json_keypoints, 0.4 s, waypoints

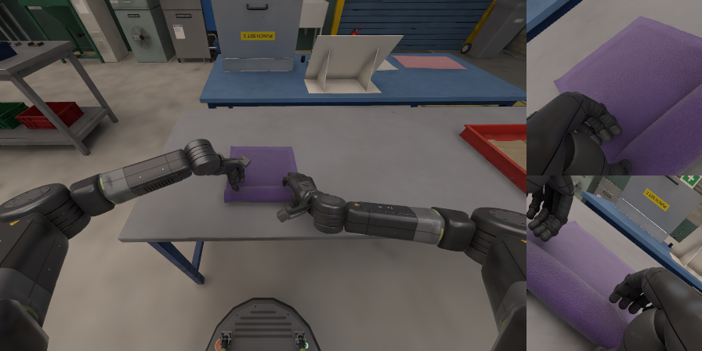R 476 -88 31, 34 15 -93, 91 19 36, 57, tips 15 11 124, 21 83 125, 4 83 125, -12 83 122, -28 85 110. L 515 86 37, -13 -16 -98, -98 19 10, 30, tips 15 -24 124, 21 -69 125, 4 -69 125, -13 -70 122, -28 -72 109. Base. Head 0 46. Camera 101 0 560, 66 0 -76, 0 -100 0
{"right": {"points": [435.9, -106.5, 143.0, 441.4, -95.9, 17.5, 511.3, -81.0, 45.4], "thumb": [14.7, 11.0, 124.1], "index": [21.4, 82.5, 125.3], "middle": [3.6, 83.0, 125.3], "ring": [-12.4, 83.5, 121.7], "little": [-27.7, 85.4, 109.5]}, "left": {"points": [530.1, 104.8, 155.0, 490.5, 90.9, 39.9, 538.9, 81.5, 35.0], "thumb": [15.0, -24.4, 124.4], "index": [21.1, -68.8, 125.2], "middle": [3.8, -69.0, 125.0], "ring": [-12.7, -69.9, 121.6], "little": [-27.8, -71.7, 109.0]}, "base": [0.0, 0.0, 0.000], "head": [-0.001, 0.799]}

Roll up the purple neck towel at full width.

{"right": {"points": [435.6, -106.5, 143.3, 441.1, -95.8, 17.9, 511.1, -80.9, 45.7], "thumb": [14.5, 11.1, 124.1], "index": [21.4, 82.7, 125.3], "middle": [3.6, 83.2, 125.4], "ring": [-12.3, 83.9, 121.7], "little": [-27.6, 85.4, 109.5]}, "left": {"points": [513.3, 104.4, 167.6, 476.3, 91.6, 50.1, 536.7, 80.0, 48.4], "thumb": [14.9, -17.8, 124.4], "index": [21.2, -75.8, 125.2], "middle": [3.8, -75.8, 125.0], "ring": [-12.7, -76.3, 121.7], "little": [-27.8, -77.3, 109.0]}, "base": [0.2, 0.0, 0.000]}
